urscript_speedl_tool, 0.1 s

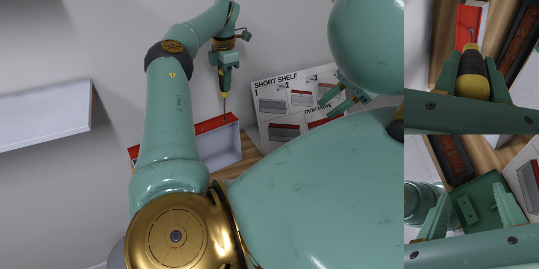R 343 428 579, -67 75 -3, -5 -1 100, 54. L 46 385 680, 1 100 -1, 34 -1 -94, 29. Base. Camera 1568, -5 66 75, 100 7 0

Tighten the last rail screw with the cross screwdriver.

speedl(in_tool([0.000, 0.000, 0.000, 0.00, 0.00, 0.00]), a=5) # right
rq_move(130) # right
speedl(in_tool([0.000, 0.004, 0.000, -0.01, -0.05, 2.19]), a=5) # left
rq_move(255) # left
set_base([0.000, 0.000, 0.00])
